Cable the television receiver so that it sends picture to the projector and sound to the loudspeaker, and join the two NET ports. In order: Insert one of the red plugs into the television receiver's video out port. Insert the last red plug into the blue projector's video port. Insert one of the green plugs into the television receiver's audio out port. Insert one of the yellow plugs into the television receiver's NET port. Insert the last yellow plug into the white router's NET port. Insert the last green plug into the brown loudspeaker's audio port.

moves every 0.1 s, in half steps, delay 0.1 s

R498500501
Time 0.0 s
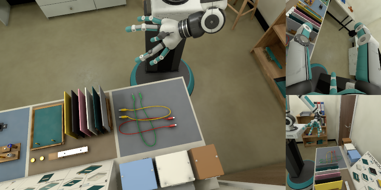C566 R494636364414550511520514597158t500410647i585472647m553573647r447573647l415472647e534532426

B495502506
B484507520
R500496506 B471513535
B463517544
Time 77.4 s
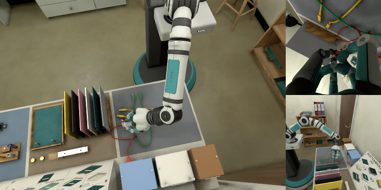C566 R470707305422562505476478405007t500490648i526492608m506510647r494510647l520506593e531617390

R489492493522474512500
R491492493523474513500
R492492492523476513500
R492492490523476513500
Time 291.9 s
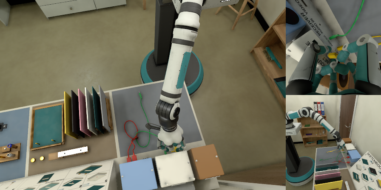C566 R523710276513589457597497525029t500480647i526492608m514519647r486519647l520506593e537597385

Rt500510500m495494500r504494500
Rm495493499r506493499
Rt500505498m496494500r506492498
Rt500507496m496493499r506492497
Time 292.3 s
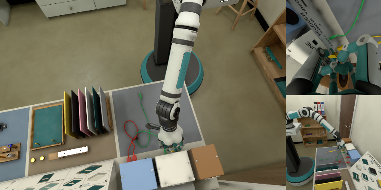C566 R523710276513589457597497525015t500487648i526492608m510514648r491513648l520506593e537597385

Rt500510495m495492498r507490495
Rt500513493m495491497
Rt500515491
Rt500517489m496492496r505491495
hold
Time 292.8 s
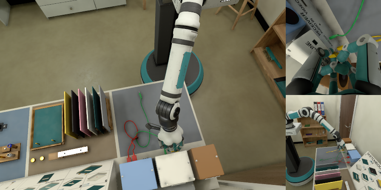C566 R523710276513589457597497525012t500488648i526492608m509513650r492512648l520506593e537597385

hold
R500496500499496502500
R500496500502494501500
R499496498505494497500
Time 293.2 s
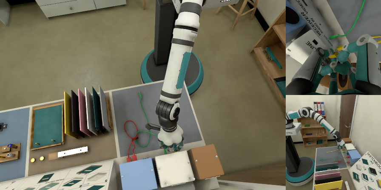C566 R523710276514590458596497527012t500488647i526492608m508514650r492512648l520506593e536598385

R499496496504496493500
R501496496502498494500
R501494496
R504494495495500509500
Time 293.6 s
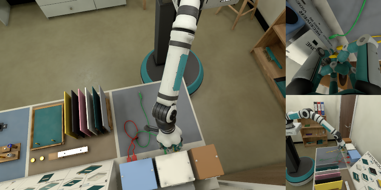C566 R523710276518590461596493529012t500489647i526492608m509514650r493513648l520506593e535600384

R505494495495500517500
R506494493496500513500
Rt500502500
R504496493499500498500t500503500
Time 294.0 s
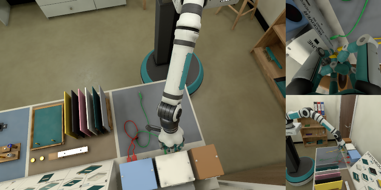C566 R523710275511591459596501529012t500488647i526492608m509514650r493513648l520506593e538598384

R502496492500500492500t500505499
Rt500510496r501492497
Rt500514492r499493497
Rt500517489
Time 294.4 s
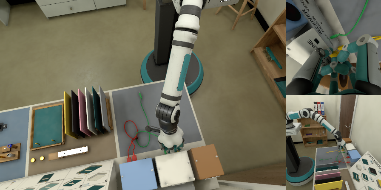C566 R523710275514591460596498529011t500486649i526492608m510511649r496511647l520506593e537600384

hold
hold
R502496501
hold
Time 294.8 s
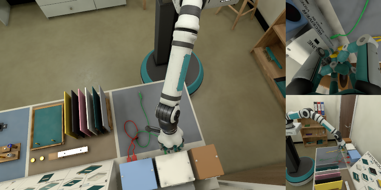C566 R523710275514590460596498529011t500488648i526492608m509513649r495512647l520506593e537600384

R502498501
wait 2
Rt500489499m505506500r498503500
Rr497504500
Rt500489499m505506500r496506500
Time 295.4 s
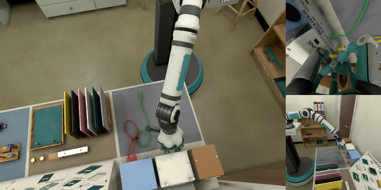C566 R523710275514590460596498529016t500484647i526492608m510514649r495513647l520506593e537600384

Rt500488499m504505501r498503500
R501496504t500495500m502503500r498499500
Rt500499501m500501500r499495501
Rr500496501
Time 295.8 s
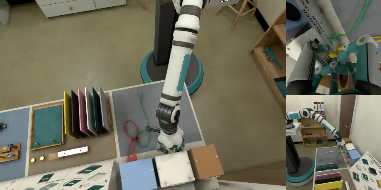C566 R523710275514590459596498529031t500472646i526492608m515520649r492516647l520506593e537599384

Rr501496500
Rt500501500r501498500
Rt500501500m500500499r501500499
Rr501501499
Rr501502498
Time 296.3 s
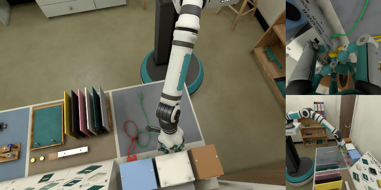C566 R524710275514590459596498529027t500474647i526492608m514520648r493513647l520506593e537599384

R499496504r500501499
R498484514r499500500
R496470524499498502500t500501500m501501499r498500501
R494462523496492505500
R495466519495484511500
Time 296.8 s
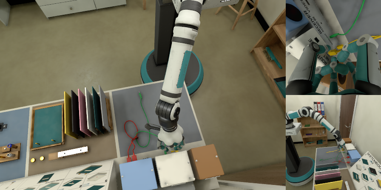C566 R523707277514590459596498529028t500475647i526492608m514520648r492514646l520506593e537595386

R497476512491478516500m501501499
R501488504491474518500r499499500
R501494502491472518500
R499494502489470518500
